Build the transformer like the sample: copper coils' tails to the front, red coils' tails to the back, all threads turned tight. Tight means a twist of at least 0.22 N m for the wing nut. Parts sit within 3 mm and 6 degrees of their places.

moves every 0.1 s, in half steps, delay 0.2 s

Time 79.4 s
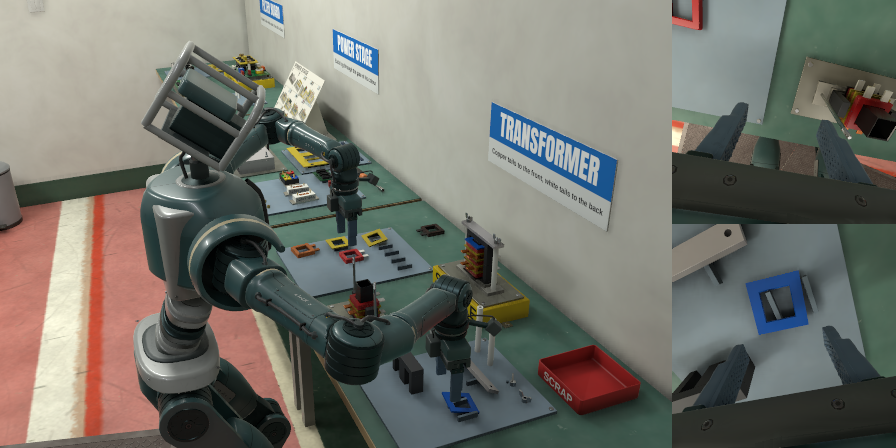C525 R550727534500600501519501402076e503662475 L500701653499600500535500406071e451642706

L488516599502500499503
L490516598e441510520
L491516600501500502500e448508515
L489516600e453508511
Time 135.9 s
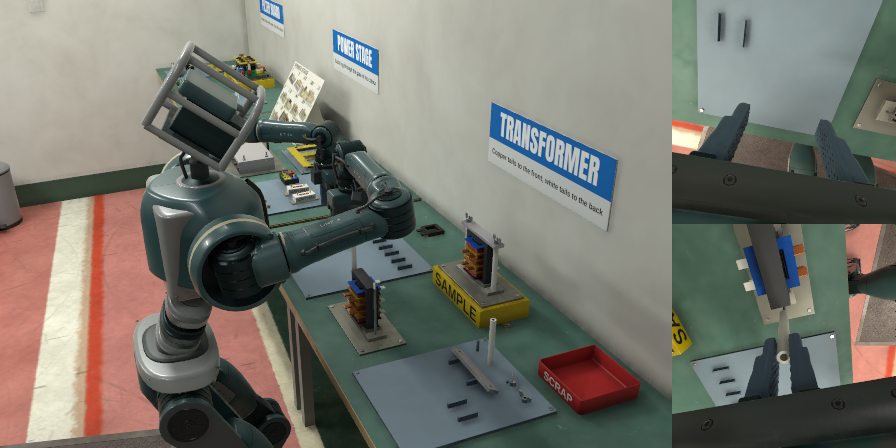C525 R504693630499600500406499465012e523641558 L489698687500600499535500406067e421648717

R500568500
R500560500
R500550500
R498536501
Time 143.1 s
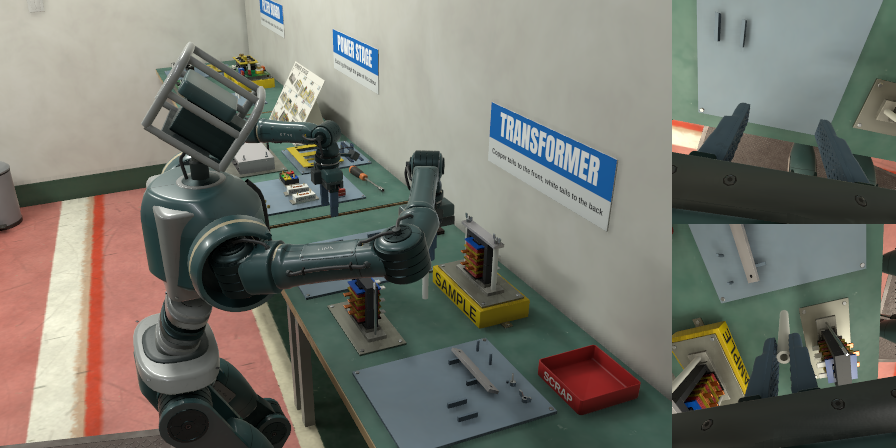C525 R541682587501600501406501465012e525640514 L489698687500600499535500406067e421648717

R415476541
R438494528
R461508517
R482508509
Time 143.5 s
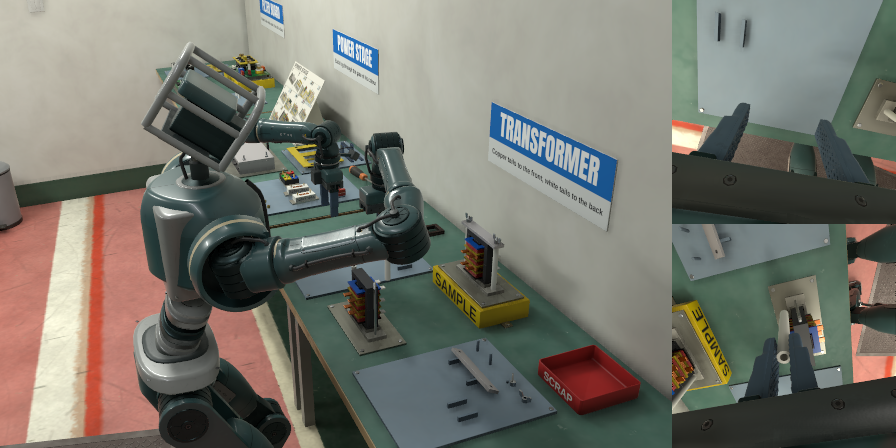C525 R521675597500600500406501465012e525635523 L489698687500600499535500406067e421648717

hold
hold
hold
R502508499
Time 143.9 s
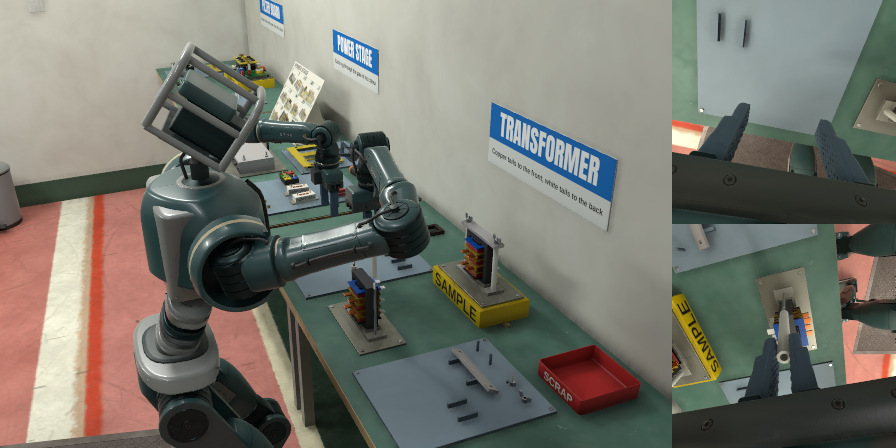C525 R515676599500600501406500465012e525634525 L489698687500600499535500406067e421648717

R502516499
R501518497
R499520498
R500530500
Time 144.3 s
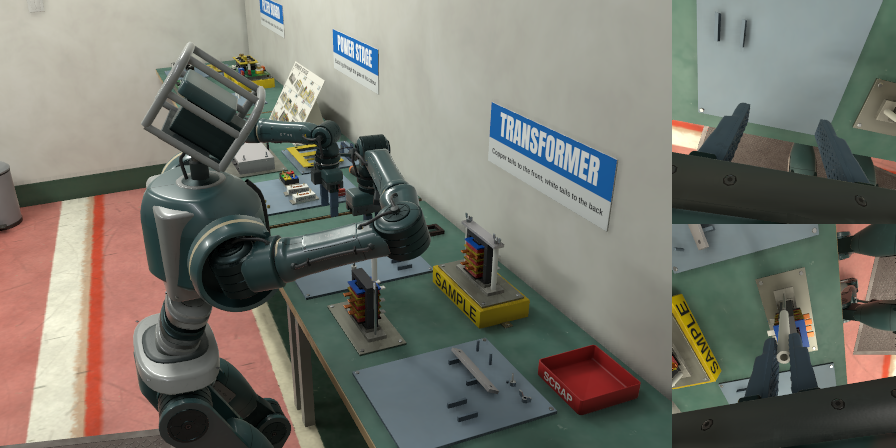C525 R516678599500600501406500465012e526635525 L489698687500600499535500406067e421648717

R500540500
R500552500
R500564500e506524498
R500570500
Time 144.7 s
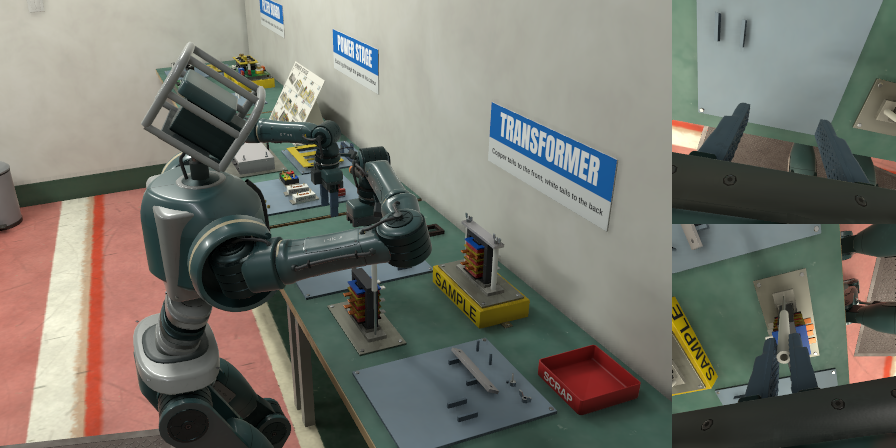C525 R516686599500600501406500465012e526638525 L489698687500600499535500406067e421648717

R500568500
R500568500
R503566501
R500560500
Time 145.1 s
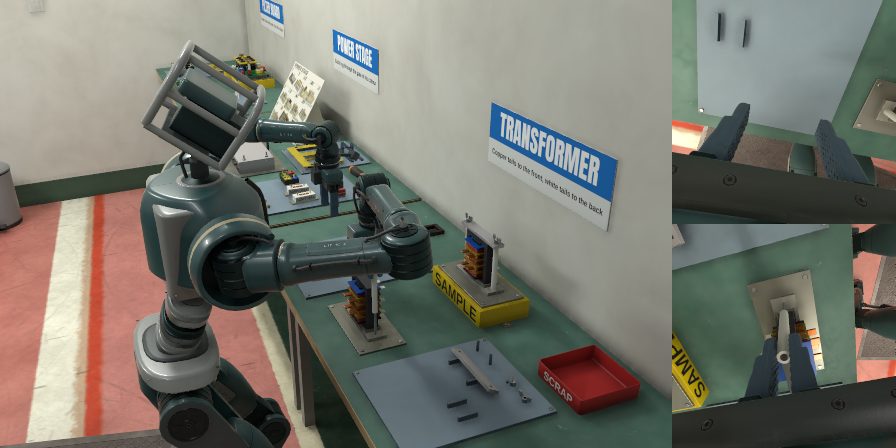C525 R515701599500600501406500465012e528645524 L489698687500600499535500406067e421648717

R500550500
R500534500
R500520500500500500510
R500510500
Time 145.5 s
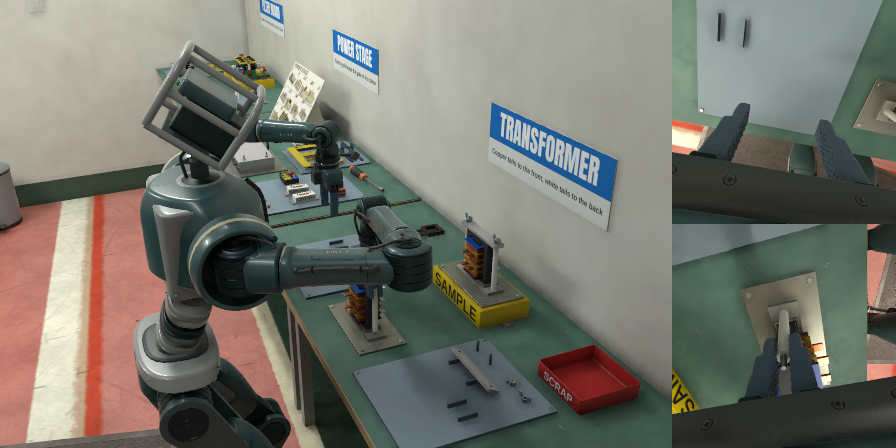C525 R516713599500600501406500465012e528652525 L489698687500600499535500406067e421648717

hold
hold
hold
hold
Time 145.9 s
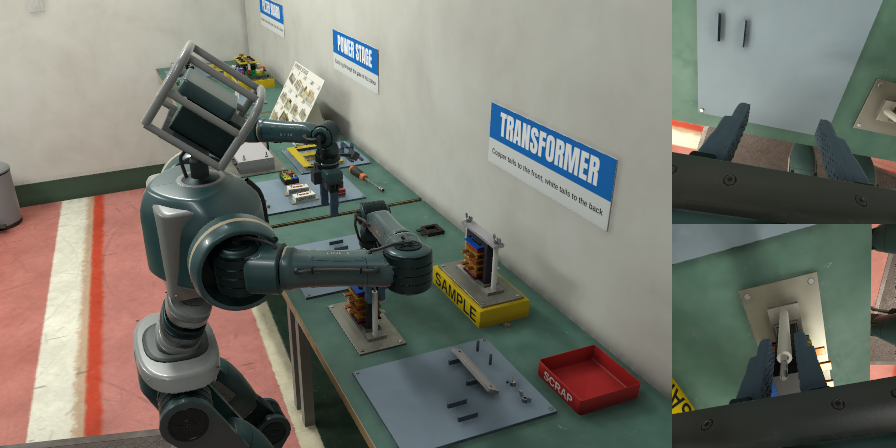C525 R516715599500600501406500465022e528653525 L489698687500600499535500406067e421648717

hold
hold
R500480500
R500458500
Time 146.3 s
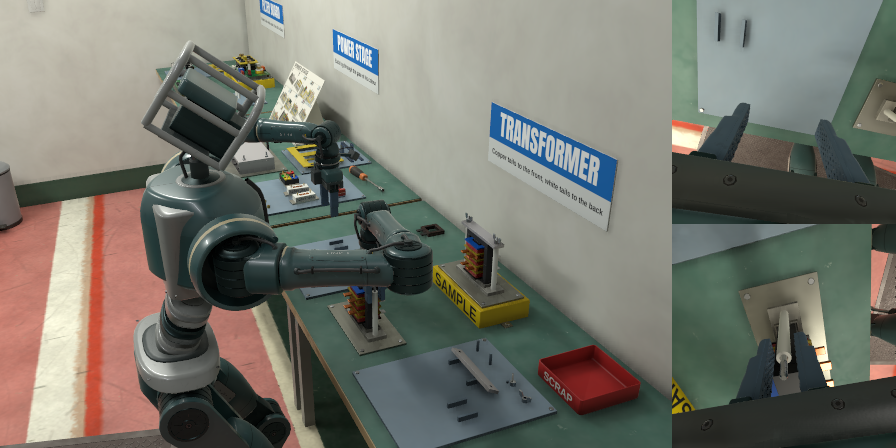C525 R516715599500600501406500465022e528653525 L489698687500600499535500406067e421648717

R500438500
R505430496500500500503
R530454482498500505500
R558490467495500510504
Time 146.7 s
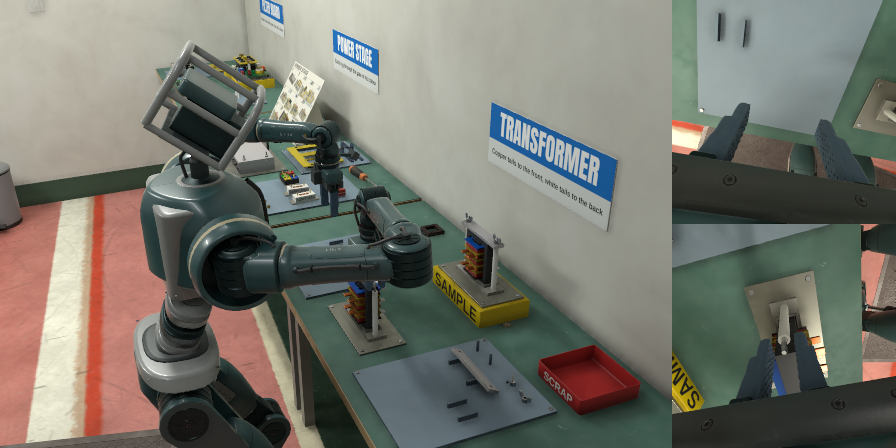C525 R516705599500600501406500465022e528649524 L489698687500600499535500406067e421648717

R576516458496500512500
R582530456498500511500e495516465
R584536456495500510500
R584538456495500508504
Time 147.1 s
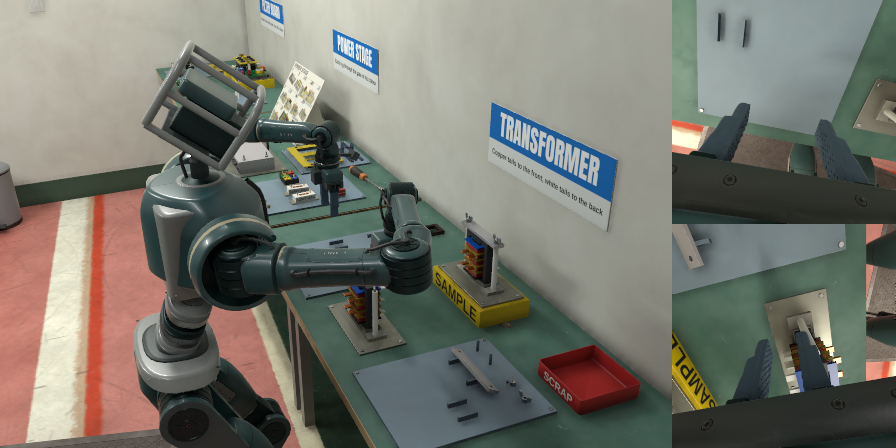C525 R529703592492600499406492465026e527649518 L489698687500600499535500406067e421648717

R582538456495500508500
R581538454497498510500
R579540455497498510500
R578540458497500508504
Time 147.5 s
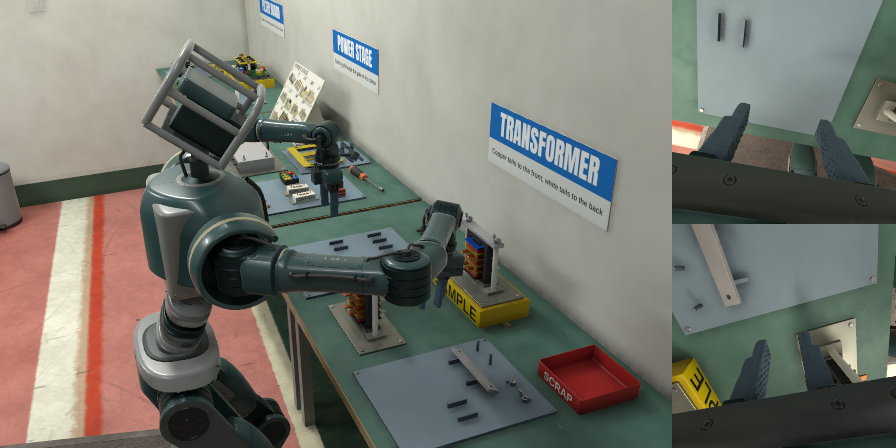C525 R547712581484599495408484466030e527653515 L489698687500600499535500406067e421648717

R573542462497500508500
R565544467497500508500
R545540477497500503500
R525532488498498501500
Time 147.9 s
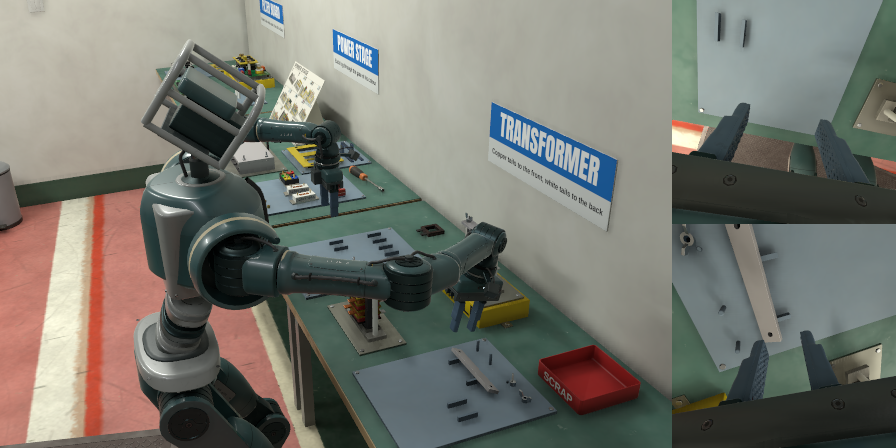C525 R564721572476597493409476466034e527658518 L489698687500600499535500406067e421648717

R509516496498498501500
hold
R501500502
hold
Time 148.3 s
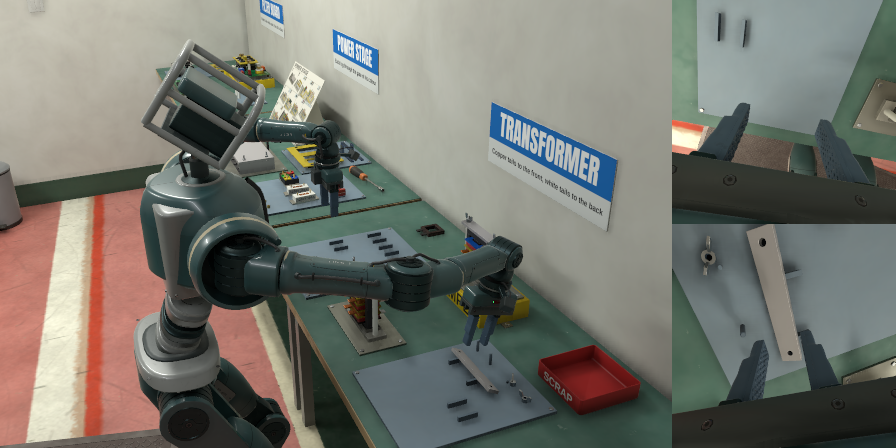C525 R569727569474596492410473466034e528661524 L489698687500600499535500406067e421648717

hold
R498516490
R499532479499502503500
R499542470498502505500
R499544470498500505500
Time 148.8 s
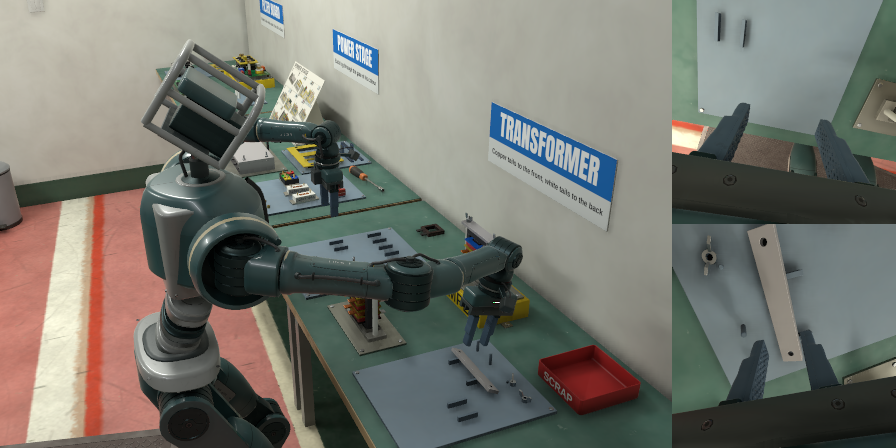C525 R569728569475596492410473466034e528662523 L489698687500600499535500406067e421648717

R496540478
R495530491
R495516498
hold
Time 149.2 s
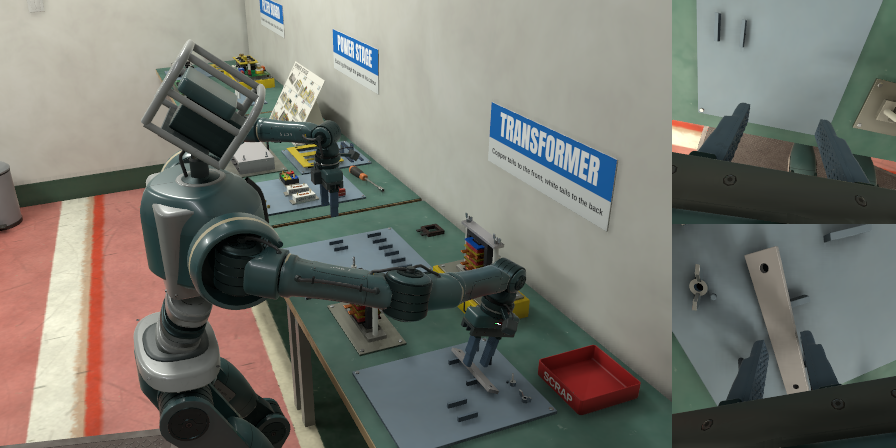C525 R568738563471595491411470467034e527666522 L489698687500600499535500406067e421648717

hold
R500500500500500500482
hold
hold
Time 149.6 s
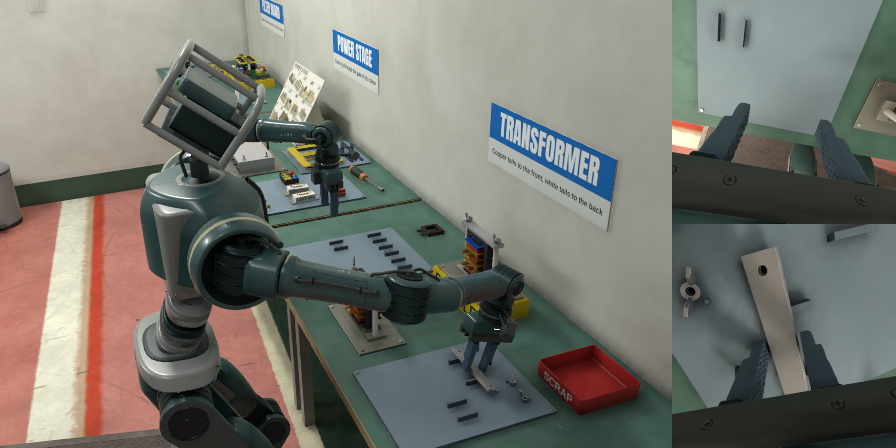C525 R568740563471595491411470467034e527667522 L489698687500600499535500406067e421648717

hold
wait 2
R500482500
R500458500502500499500
R498430505502500495500
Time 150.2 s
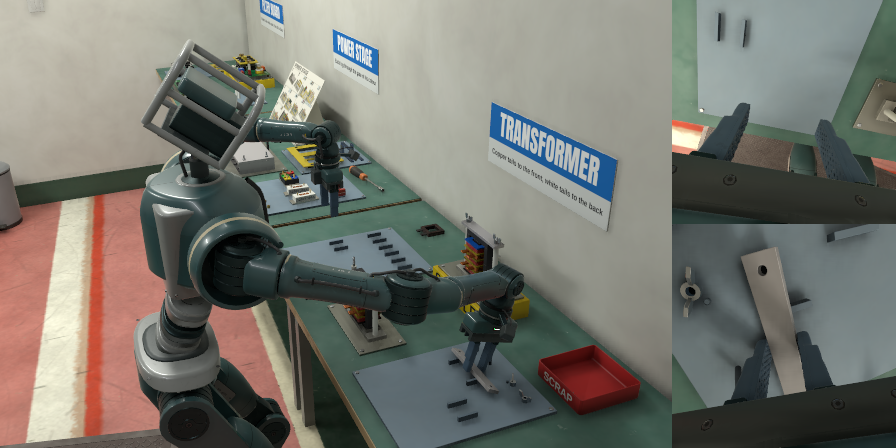C525 R568740563471595491411470467028e527667522 L489698687500600499535500406067e421648717

R490416512503500490500
R468422529504500488500
R447436546506500487500
R435450559508500486500e496470478
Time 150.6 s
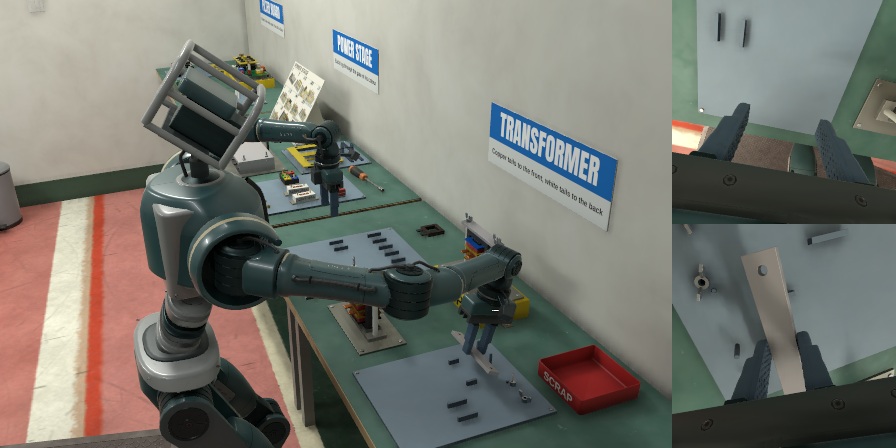C525 R567726564476597492409475466028e527661516 L489698687500600499535500406067e421648717

R430458563505502485500
R426464564505500485500
R427468566508500486500
R427470566508500486500
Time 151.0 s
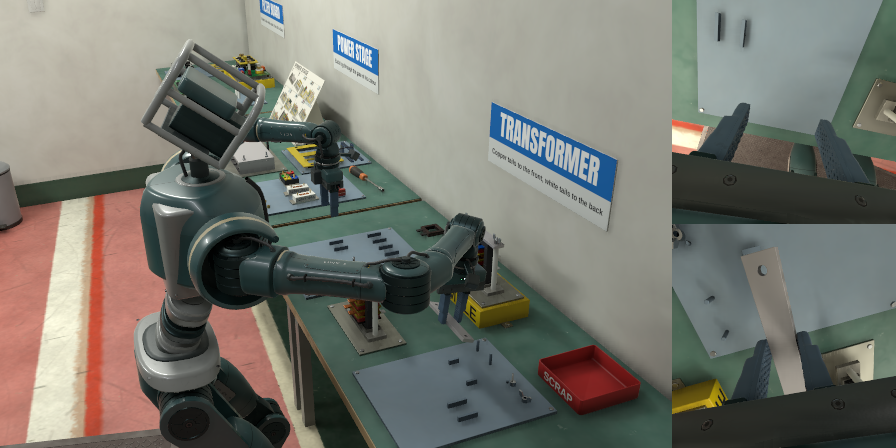C525 R553714576487599496407487466028e526654511 L489698687500600499535500406067e421647717

R426470564506500487500
R427468566506500487500
R427468566505500485500e506470549
R427472566505500485500
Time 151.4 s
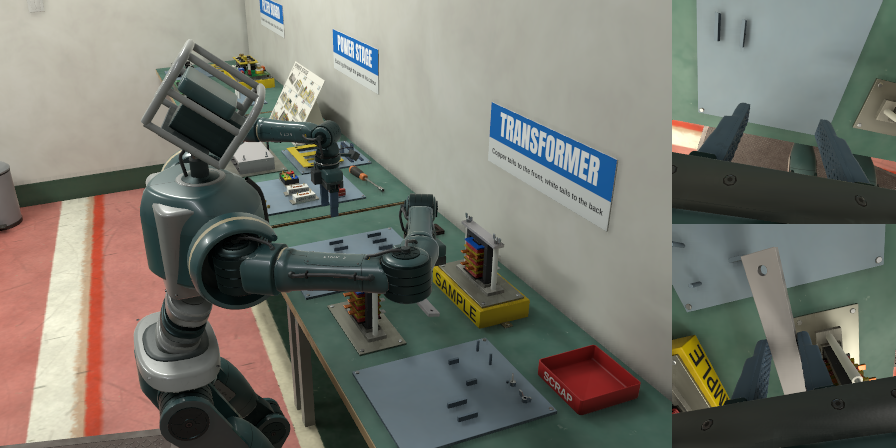C525 R537707590499600501406499465028e527651515 L489698687500600499535500406067e421647717

R426472564505500485500
R430476563506500487500
R435486559506500487500
R452500542505500490500
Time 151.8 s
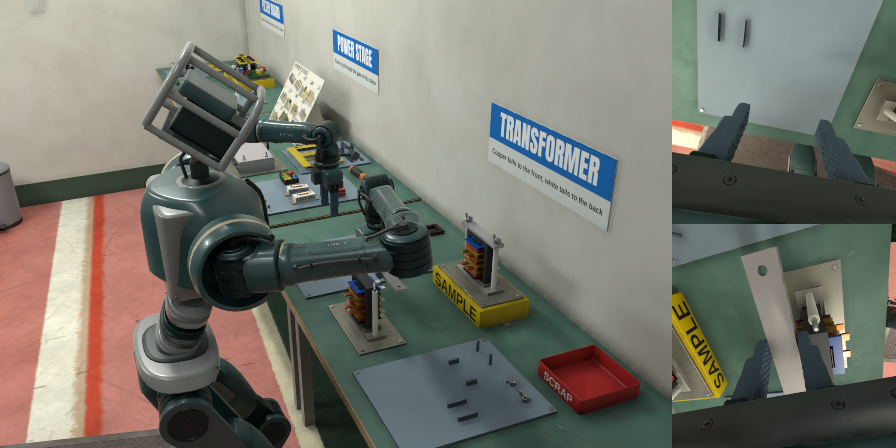C525 R521700605511599504407511465028e528645529 L489698687500600499535500406067e421648717

R471510524504500494500
R487508511
hold
hold
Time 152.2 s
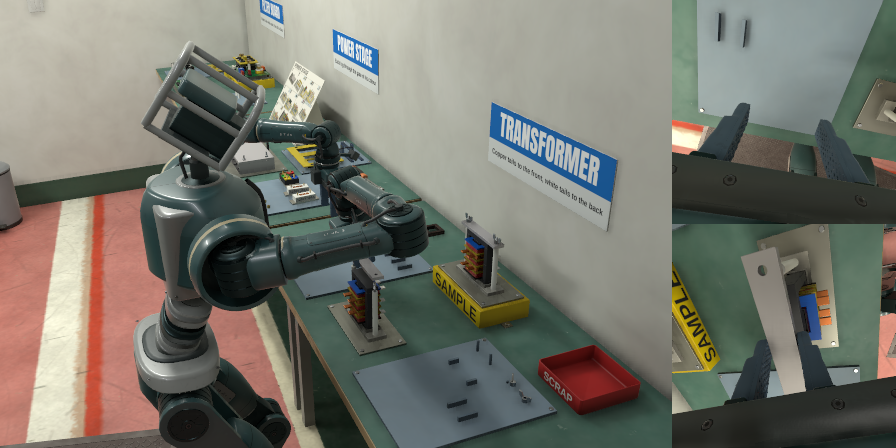C525 R510699615518598508408520466028e527643540 L489698687500600499535500406067e421648717

R502500499
R502502499
R500508500
R501514502
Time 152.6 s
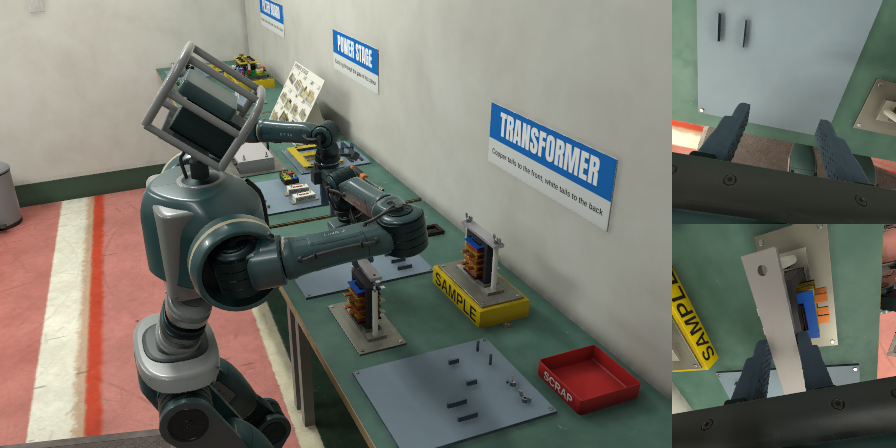C525 R510700615518598508408520466028e527643541 L489698687500600499535500406067e421648717

R501516502
R500516500
R500522500
R500526500
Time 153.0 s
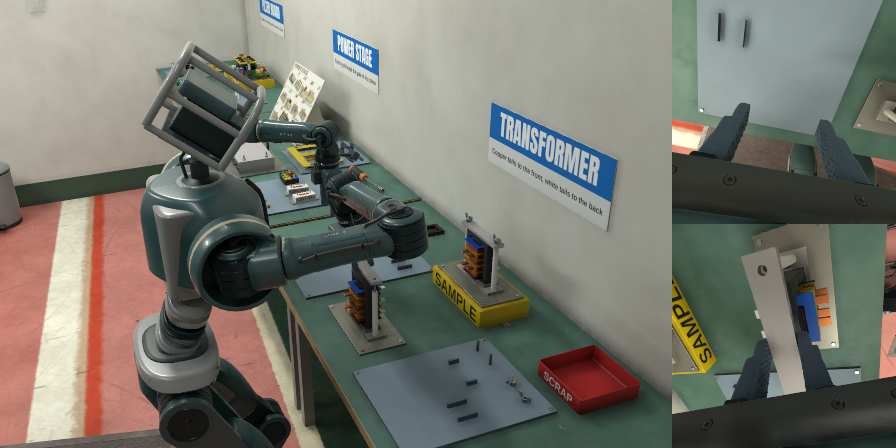C525 R510703616518598508408520466028e528644541 L489698687500600499535500406067e421648717

R500524500
R500518500500500500510
R499508498500500500509
hold
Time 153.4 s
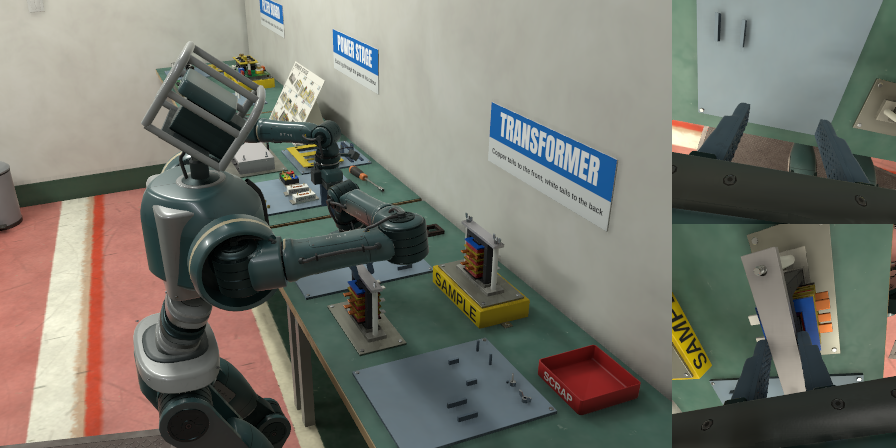C525 R510708616518598508408520466028e528647542 L489698687500600499535500406067e421648717

R500500500
hold
hold
R500480500
R503458497
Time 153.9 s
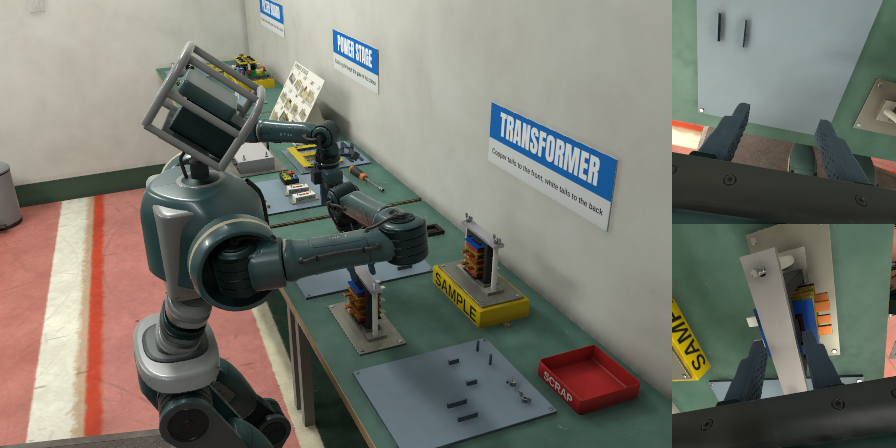C525 R510709616518598508408520466037e528648542 L489698687500600499535500406067e421648717

R519450482501498502500
R536456465499496503500
R557480447498494505500
R571506435498494505497
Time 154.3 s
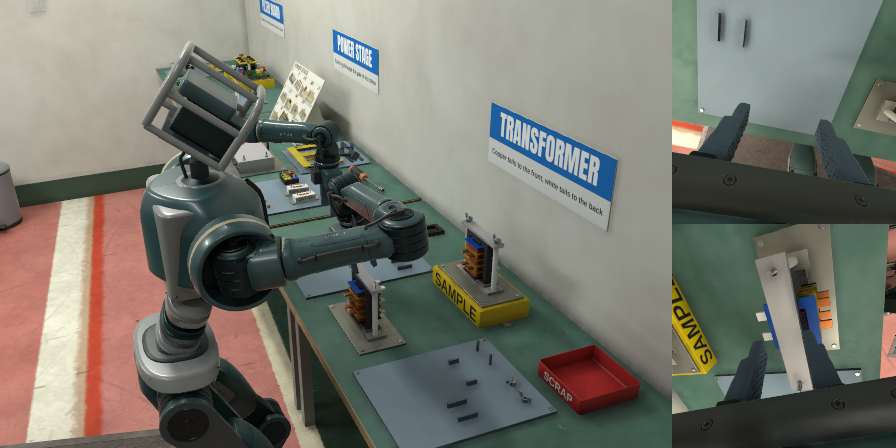C525 R511702614518598508408519466037e528644539 L489698687500600499535499406067e421648717

R578522428498494505500
R576528429497494503500e491514424
R574528429497496503500
R574528429498496505500
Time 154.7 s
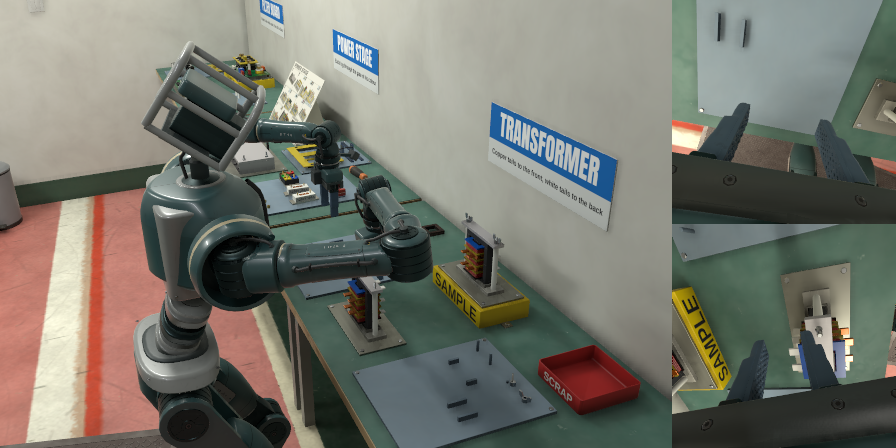C525 R526701600514599508409516461034e527646521 L489698687500600499535499406067e421648717

R576530429498494505500
R576528431497494503497
R576528431497494503500
R574528429497494503497
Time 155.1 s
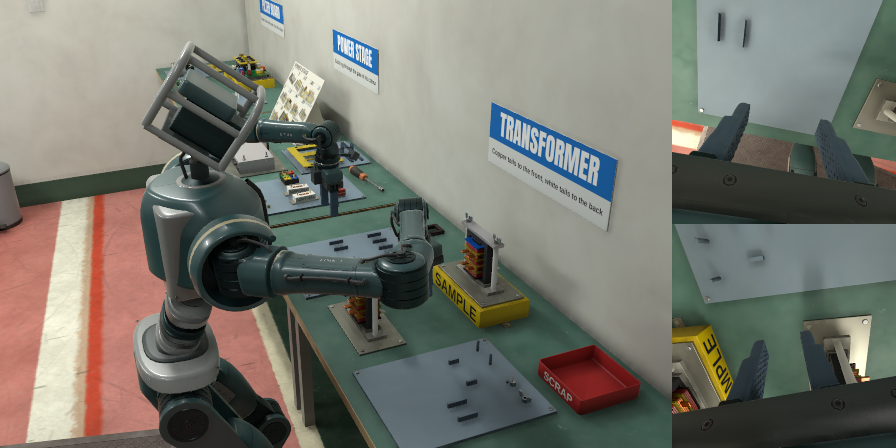C525 R543708584510599507410512457034e524650506 L489698687500600499535500406067e421648717

R576528429497494503500
R576528429497496503500
R576528429497496503500
R576528431497494503500e499506498
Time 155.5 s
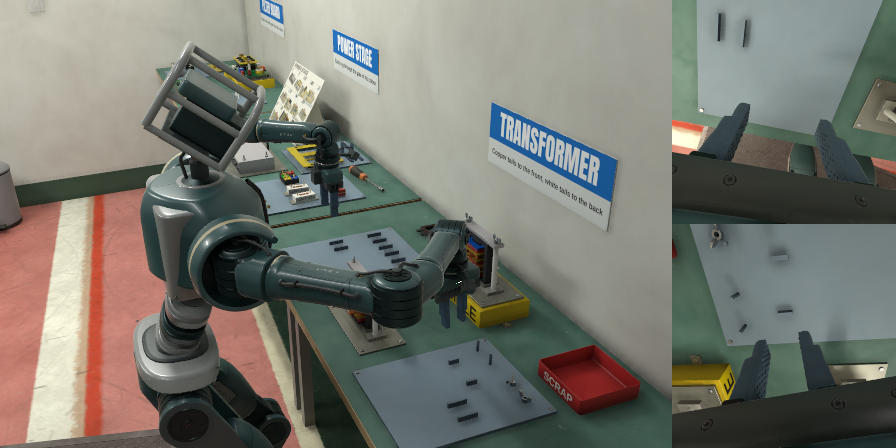C525 R559714568506600505412508453030e521654499 L489698687500600499535500406067e421648717

R575528431497494503497e506506511
R575532431497494503500
R571536435497494503500
R562536443497494503500
